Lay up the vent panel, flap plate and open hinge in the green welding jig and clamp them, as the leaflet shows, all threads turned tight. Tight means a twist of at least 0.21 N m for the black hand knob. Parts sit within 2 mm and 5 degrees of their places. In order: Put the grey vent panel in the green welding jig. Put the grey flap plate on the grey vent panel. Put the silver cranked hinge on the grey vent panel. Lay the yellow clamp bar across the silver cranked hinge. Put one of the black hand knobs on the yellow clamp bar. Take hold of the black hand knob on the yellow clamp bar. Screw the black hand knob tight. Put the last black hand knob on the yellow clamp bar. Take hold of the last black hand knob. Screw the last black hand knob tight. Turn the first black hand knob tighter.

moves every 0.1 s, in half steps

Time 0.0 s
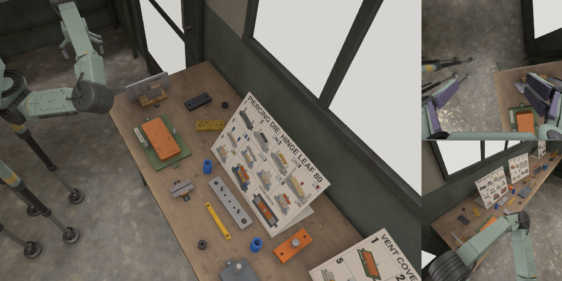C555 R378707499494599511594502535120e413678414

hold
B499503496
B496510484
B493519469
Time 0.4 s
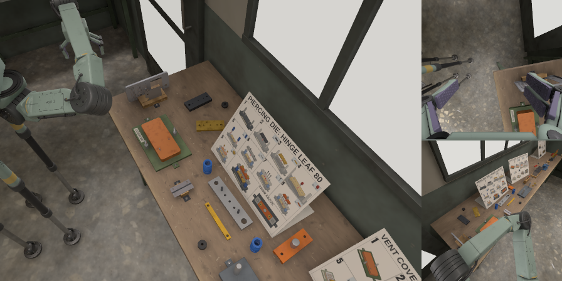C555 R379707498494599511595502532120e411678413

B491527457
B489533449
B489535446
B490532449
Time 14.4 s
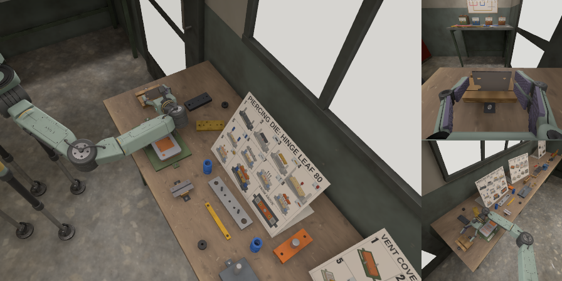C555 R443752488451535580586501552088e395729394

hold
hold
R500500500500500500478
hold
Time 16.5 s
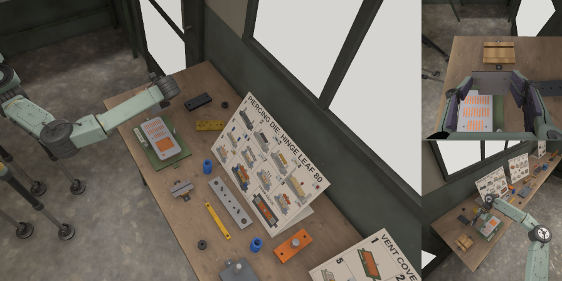C555 R449735461472584546586501551075e389693387

R517502425454500473500
R518504420453500471500
R518508423454500473500e474456495
R518516426454500473500e481484490
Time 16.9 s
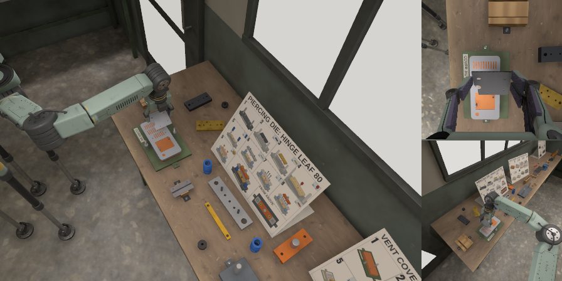C555 R453736444491599514586500551075e384681386

R518522426454500473500e486500486
R516534435461500477500e488504486
R513546446470500482500
R508550469484500490500
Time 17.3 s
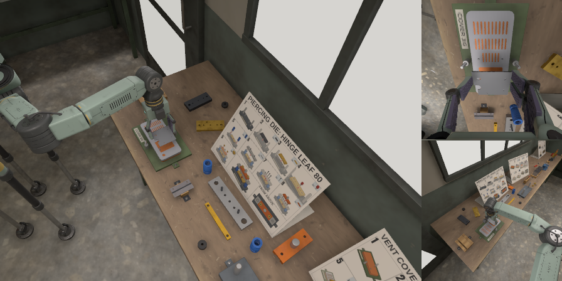C555 R457744430509598485586500551075e381681383

R501544490494500497500
R500528500499500499500
hold
hold
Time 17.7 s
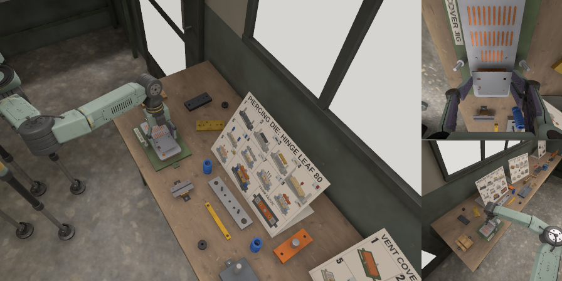C555 R457750428511598482586500551075e381683382

hold
R500506500
R500512500
R500514500
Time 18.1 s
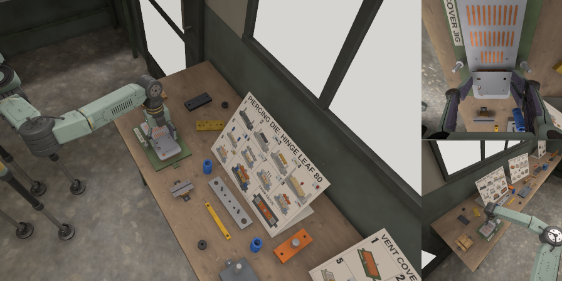C555 R457752428510598482586500551075e381684382

R500512500
hold
hold
hold
R500502500500500500510
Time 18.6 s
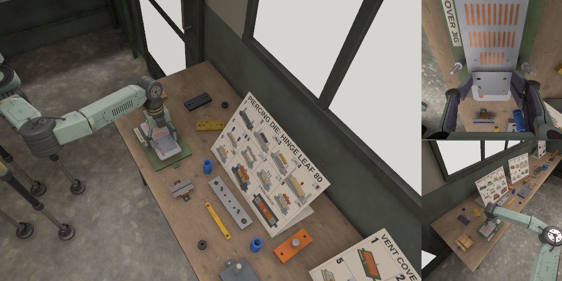C555 R457753428511598482586500551075e381685382

R500502500499500501507
hold
R500500500500500500500
hold
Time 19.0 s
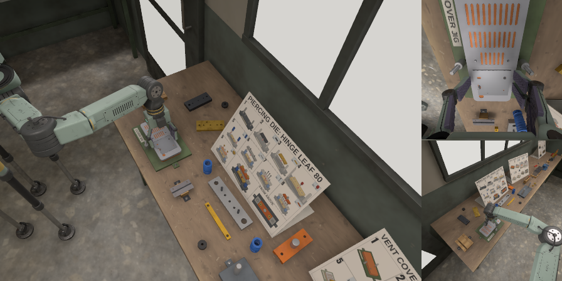C555 R457753428510598482586501551082e382685382

hold
R497480503
R495460509503500497500
R490438519507498487500e478494482
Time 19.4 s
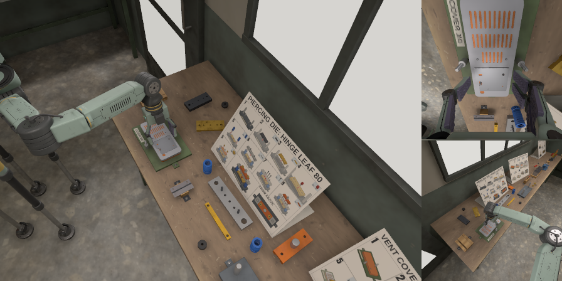C555 R456747430512598483586498551082e381683382

R489424526514494477500e465506467
R486420526518492473500e455500463
R486424526516494474500e456492468
R488436524512496479500
